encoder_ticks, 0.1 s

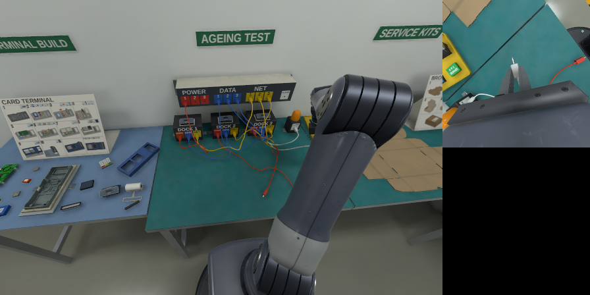R joints 30 35 74 -21 70 92, 451 -317 150, -15 -31 -94, -91 42 1, 13. Torso joints 429. Base. Head -6 47. Camera 20 144 654, 68 -7 -73, -10 -99 0
2393,2445,2895,1804,2849,3090,13,429,0,0,2048,1980,2583

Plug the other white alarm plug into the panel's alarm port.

2363,2419,2866,1814,2854,2941,0,429,0,0,2048,1980,2582
